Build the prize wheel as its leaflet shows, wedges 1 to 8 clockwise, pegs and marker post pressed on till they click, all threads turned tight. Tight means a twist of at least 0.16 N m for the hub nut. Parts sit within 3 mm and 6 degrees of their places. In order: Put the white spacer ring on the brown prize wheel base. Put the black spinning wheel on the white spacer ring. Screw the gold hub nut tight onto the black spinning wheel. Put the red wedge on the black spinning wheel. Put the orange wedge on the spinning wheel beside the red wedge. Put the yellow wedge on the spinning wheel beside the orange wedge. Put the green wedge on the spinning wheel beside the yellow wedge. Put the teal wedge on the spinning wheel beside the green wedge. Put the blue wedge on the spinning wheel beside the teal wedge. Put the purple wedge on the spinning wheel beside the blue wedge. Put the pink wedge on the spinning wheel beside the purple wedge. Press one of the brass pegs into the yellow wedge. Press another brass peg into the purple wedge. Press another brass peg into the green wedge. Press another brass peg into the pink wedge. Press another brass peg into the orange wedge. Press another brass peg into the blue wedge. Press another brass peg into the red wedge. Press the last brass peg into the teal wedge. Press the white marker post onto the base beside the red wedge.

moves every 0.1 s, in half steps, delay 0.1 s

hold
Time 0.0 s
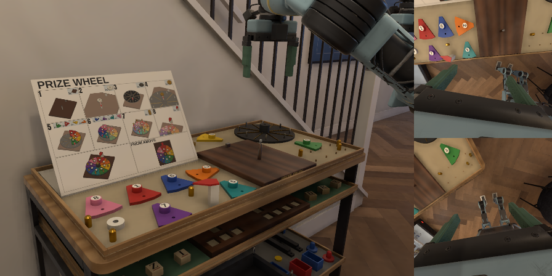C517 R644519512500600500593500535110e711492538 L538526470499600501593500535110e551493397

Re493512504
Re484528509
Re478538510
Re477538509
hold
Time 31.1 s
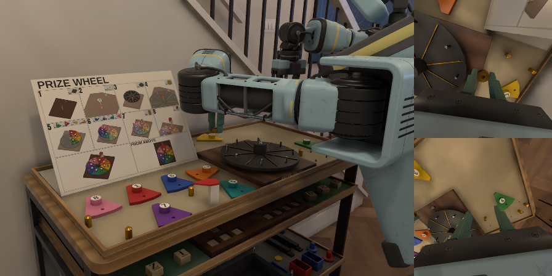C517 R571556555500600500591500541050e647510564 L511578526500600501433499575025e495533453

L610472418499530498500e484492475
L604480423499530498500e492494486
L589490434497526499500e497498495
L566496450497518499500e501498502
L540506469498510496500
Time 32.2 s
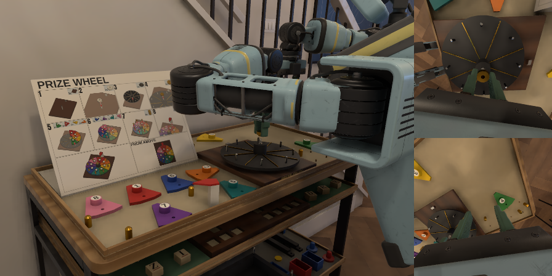C517 R571556555500600500591500541050e647510564 L541574504500600500458500591025e492532447

L500516500
L500514500
L500512500
L500510500
L500506500
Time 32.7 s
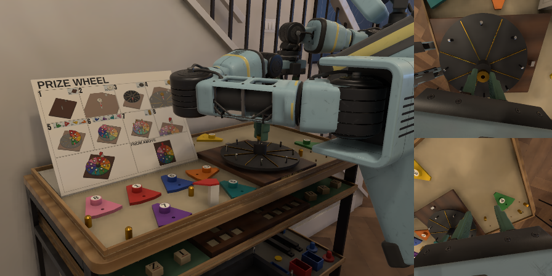C517 R571556555500600500591500541050e647510564 L541578504500600500458500591025e492534447

hold
hold
L500500500500530500500
L500500500500564500500
L500500500500590500500
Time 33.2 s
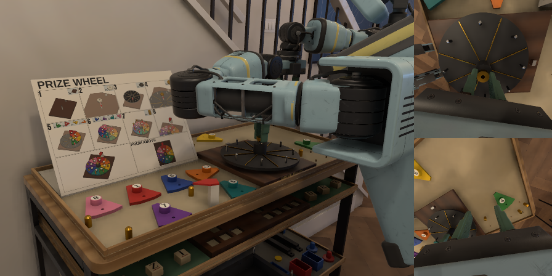C517 R571556555500600500591500541050e647510564 L541578504500600500467500594025e492534447

L500500500499606498500e500498500
L500500500499612498500
L500500500499614498500
L500500500499612498500
L500500500499612498500e500496500
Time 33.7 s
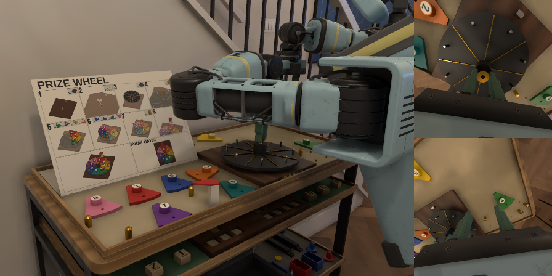C517 R571556555500600500591500541050e647510564 L541578504500600500559500581025e492535447

L498500501500614500500
L498500501500614500500
L498500501499614498500
L498500501499614498500
L498500501499614498500e500496500
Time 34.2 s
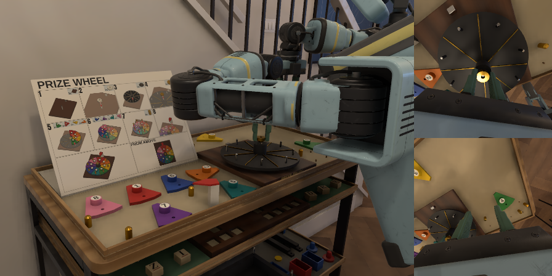C517 R571556555500600500591500541050e647510564 L541578504500600500599500488025e492535447

L498500501499614498500
L498500501499614498500
L498500501499612498500
L498500501499614498500e499498498
L498500501499614498500
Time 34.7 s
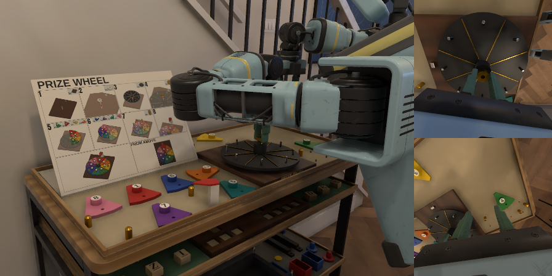C517 R571556555500600500591500541050e647510564 L541578504500600500537500407025e492535447

L498500501499612498500
L498500501500614500500
L498500501500614500500e501496502
L499500503500614500500
L499500503502614499500
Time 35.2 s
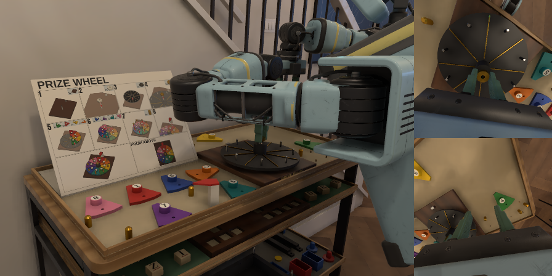C517 R571556555500600500591500541050e647510564 L541579503500600500435500424025e492535447

L498500501501614497500
L498500501499614498500e500496500
L499500503499610498500
L499500503501596497500
L501500502501576497500
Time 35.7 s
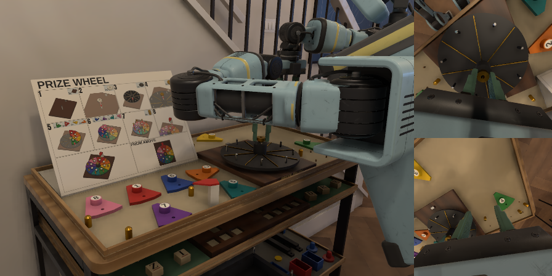C517 R571556555500600500591500541050e647510564 L541579503500600499402500520025e492535447

L501500502501544497500
hold
hold
L501500502500500500500
hold
L501500502500500500510
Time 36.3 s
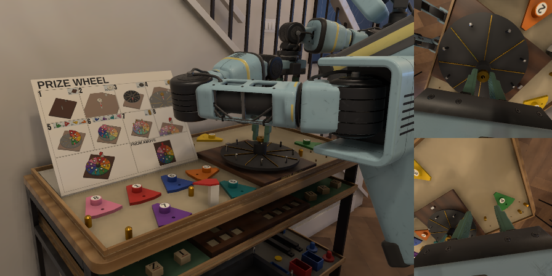C517 R571556555500600500591500541050e647510564 L541579503500600500416500554025e492536447

hold
hold
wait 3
L500500500500494500500
L500500500500468500500
L500498500500438500500e500494500
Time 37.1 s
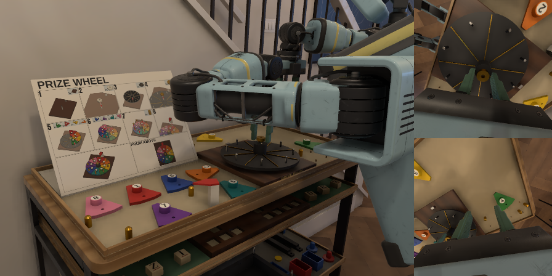C517 R571556555500600500591500541050e647510564 L541579504500600500415500552035e492536447

L500498500500412500500
L498498501501394502500
L499500498501388502500e500498500
L500500500500386500500
L500500500500386500500
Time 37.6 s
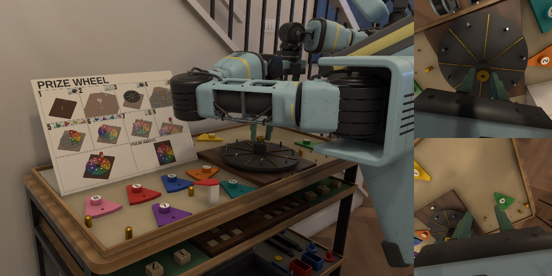C517 R571556555500600500591500541050e647510564 L541578504500600500404500472035e492535447

L500500500500386500500e500496500
L500500500500386500500
L500500500500386500500
L500502500500384500500
L500500500498386501500e501496502
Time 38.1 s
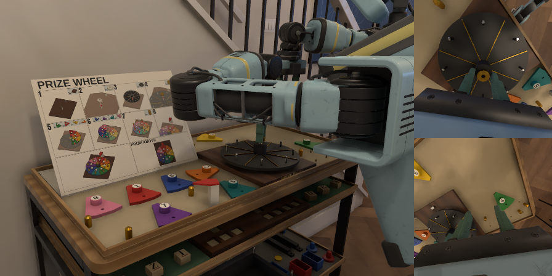C517 R571556555500600500591500541050e647510564 L541578504500600500480500402035e492535447

L500500500498386501500
L500500500501386502500
L500500500501386502500e496496497
L500500500500384500500
L500500500500384500500
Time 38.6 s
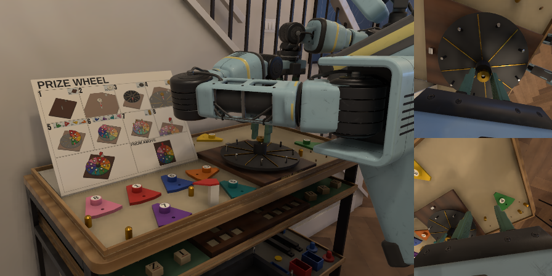C517 R571556555500600500591500541050e647510564 L541578504500600500577500436035e492535447

L500500500500386500500
L500500500500386500500e499494498
L500500500500386500500
L500500500500386500500
L500500500500386500500
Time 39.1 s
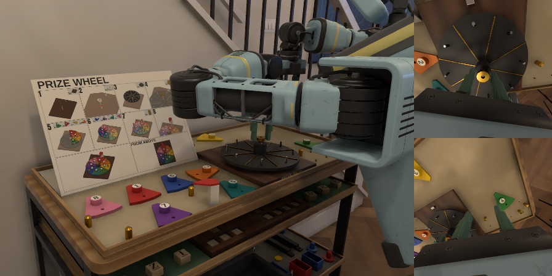C517 R571556555500600500591500541050e647510564 L541578504500600500592500538035e492534447

L500500500500386500500e499494498
L500500500500386500500
L500500500501384502500
L500500500500388500500
L500500500500404500500e500496500
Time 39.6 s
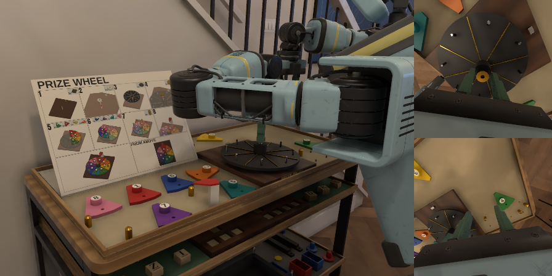C517 R571556555500600500591500541050e647510564 L541578504500600500510500600035e492534447

L500500500500422500478
L500500500500454500500
hold
hold
L498500501500506500500
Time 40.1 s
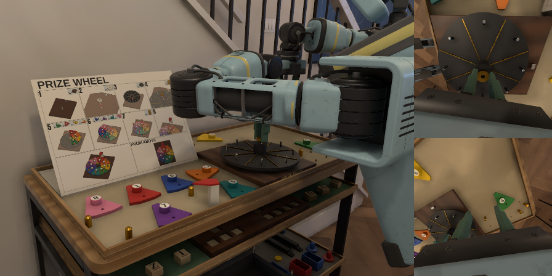C517 R571556555500600500591500541050e647510564 L541578504501600500454501589024e492534446

L498500501500532500500
L498502501500562500500
L498502501500590500500
L498502501500608500500e500498500
L498502501500614500500
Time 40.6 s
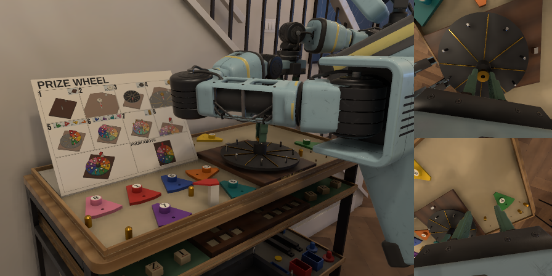C517 R571556555500600500591500541050e647510564 L541578504500600500494500600024e492534447

L500502500500616500500
L498502501500616500500
L500502500499616498500e500498500
L498502501499614498500
L498502501499616498500
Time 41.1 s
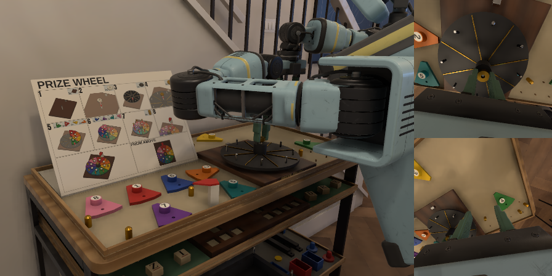C517 R571556555500600500591500541050e647510564 L541578504500600500585500553024e492534447

L498502501499614498500
L498502501499614498500e500498500
L498502501499614498500
L498502501499616498500
L498502501500614500500
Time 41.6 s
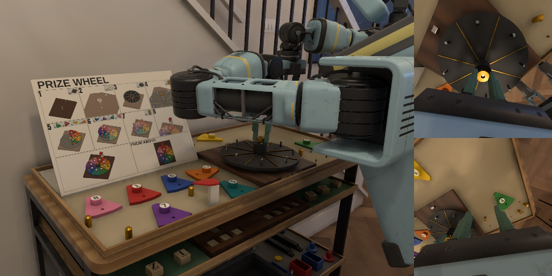C517 R571556555500600500591500541050e647510564 L541578504500600500586500449024e492534447

L498502501500616500500
L498502501499616498500e500496500
L498502501499614498500
L498502501500614500500
L498502501500616500500
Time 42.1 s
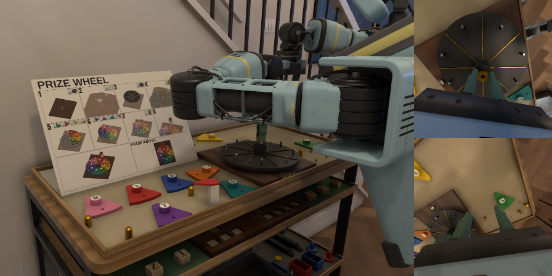C517 R571556555500600500591500541050e647510564 L541579504500600500496500400024e492535446

L498502501500616500500
L498500501500614500500e500496500
L498500501500614500500
L498500501500614500500
L498502501500614500500
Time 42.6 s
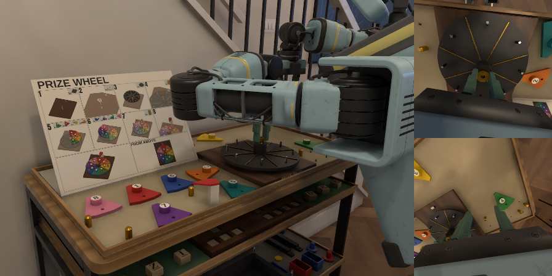C517 R571556555500600500591500541050e647510564 L541579504500600500410500457024e492535446

L498502501500612500500e500498500
L498502501500598500500
L498502501500578500500
L498500501500544500500
L498500501500514500500
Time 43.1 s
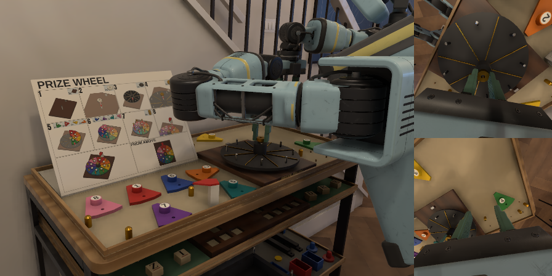C517 R571556555500600500591500541050e647510564 L541579504500600500412500548024e492535446

hold
hold
L498500501500500500511
hold
hold
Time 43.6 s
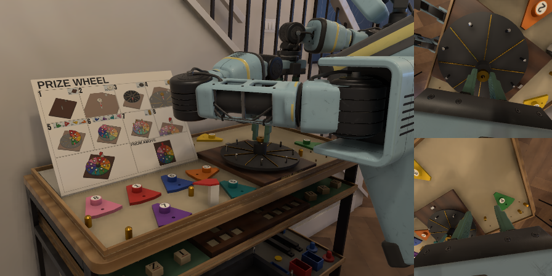C517 R571556555500600500591500541050e647510564 L541579504500600500416500554034e492535446

hold
L502500499500482500500
L502500499500452500500
L500500500500424500500e501496502
L500500500500402500500
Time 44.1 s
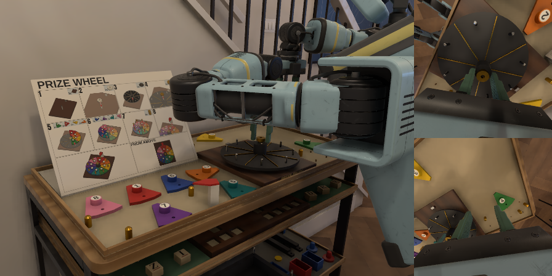C517 R571556555500600500591500541050e647510564 L541579504500600500408500539035e492536446

L500500500500390500500
L500500500500386500500e501496502
L500500500500384500500
L500500500500384500500
L500500500500386500500
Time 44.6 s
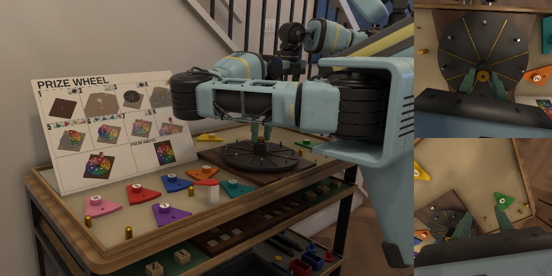C517 R571556555500600500591500541050e647510564 L541579504500600500418500443035e491535446

L500500500498386501500e501496502
L500500500498386501500
L500500500500386500500
L500500500500386500500e500498500
L500500500500384500500
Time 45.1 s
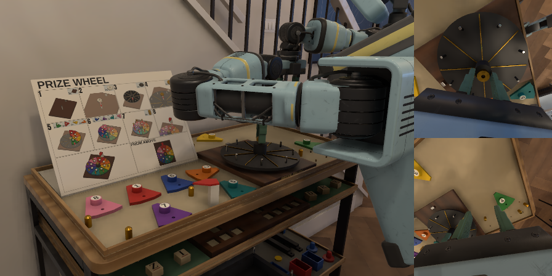C517 R571556555500600500591500541050e647510564 L541579504500600500511500401035e492535447

L500500500501386502500
L500500500501386502500e500496500
L500500500500386500500
L500500500500386500500
L500500500500384500500e500498500
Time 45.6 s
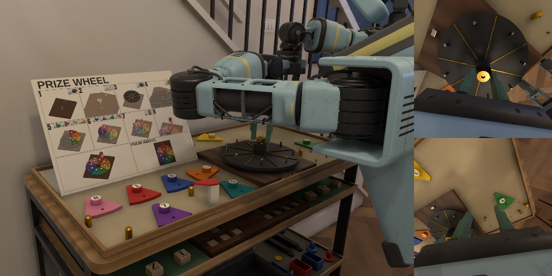C517 R571556555500600500591500541050e647510564 L541579504500600500593500464035e492535447

L500500500500384500500
L500500500500386500500
L500500500500386500500e501498502
L500500500500386500500
L500500500500386500500
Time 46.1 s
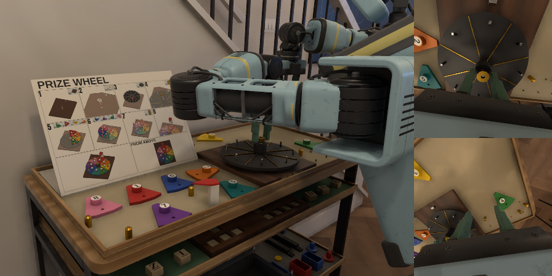C517 R571556555500600500591500541050e647510564 L541579504500600500576500565035e492535447

L500500500500384500500e499496498
L500500500500386500500
L500500500500394500500
L500500500500410500500
L500500500501438502478
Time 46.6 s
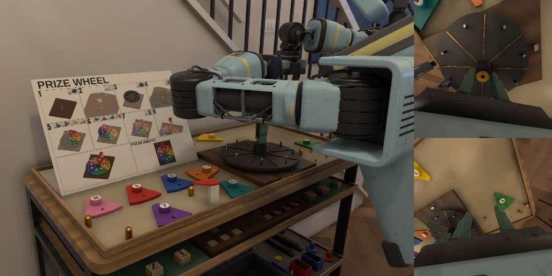C517 R571556555500600500591500541050e647510564 L541579504501600500481500598035e492534446

L500500500501472502500
hold
hold
L500500500500518500500
L500500500500546500500e500494500
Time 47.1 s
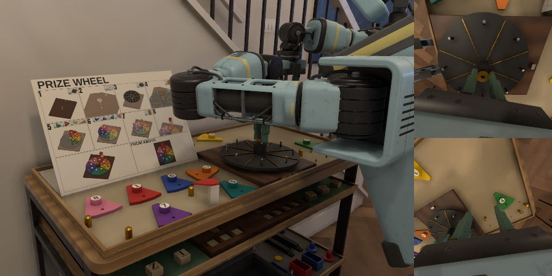C517 R571556555500600500591500541050e647510564 L541579504500600500454500589025e492535446

L500502500500576500500
L500502500499600498500
L500502500499612498500
L500502500500614500500e501498502
L500502500500614500500
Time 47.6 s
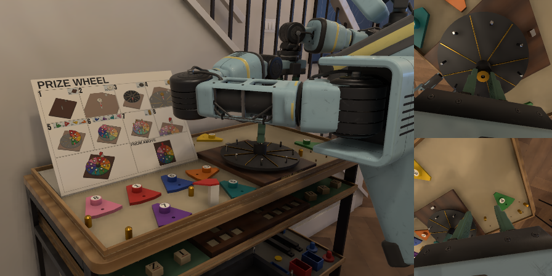C517 R571556555500600500591500541050e647510564 L541579504500600500526500596025e492535446

L500502500499614498500
L500502500500614500500
L500502500500614500500e501498502
L500502500500614500500
L500502500500616500500
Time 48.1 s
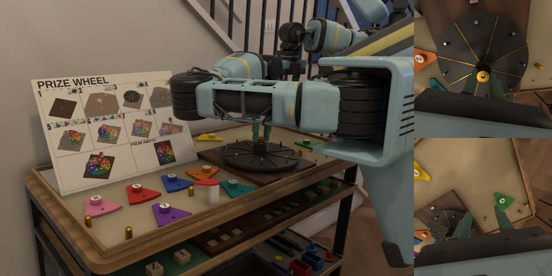C517 R571556555500600500591500541050e647510564 L541579504500600500597500523025e492535446

L498502501500616500500
L498502501500614500500e500496500
L498502501500614500500
L498502501500614500500
L498502501500616500500
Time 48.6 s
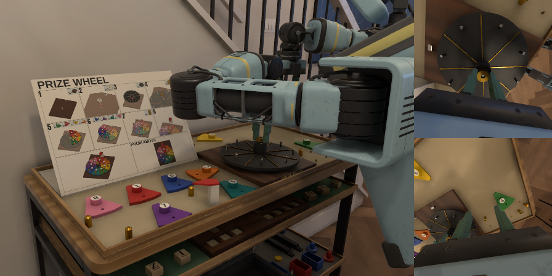C517 R571556555500600500591500541050e647510564 L541579504500600500566500425025e491535446

L498502501500614500500
L498502501500614500500e500496500
L498502501500614500500
L498502501500616500500
L498502501498616501500
